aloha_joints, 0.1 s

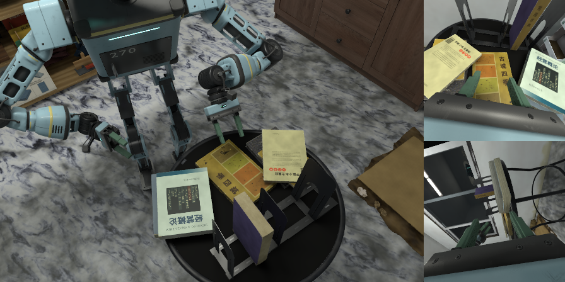R joints 63 58 -107 123 -85 -61 31, 363 -145 65, 84 54 -1, 0 -1 -100, 66. L joints 66 44 -53 132 14 -91 -114, 518 206 157, 74 5 -67, 7 -100 1, 60. Torso joints 374. Base. Camera 1188 -82 1100, -57 19 -80, 35 94 -3
[1.160, 0.766, -0.918, 2.299, 0.243, -1.594, -1.997, 0.54, 1.096, 1.007, -1.865, 2.149, -1.486, -1.060, 0.538, 0.60, 0.374, 0.000, 0.000, 0.000]

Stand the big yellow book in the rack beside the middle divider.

[1.164, 0.750, -0.921, 2.262, 0.259, -1.591, -2.001, 0.54, 1.097, 1.007, -1.865, 2.148, -1.485, -1.059, 0.539, 0.60, 0.374, 0.000, 0.000, 0.000]
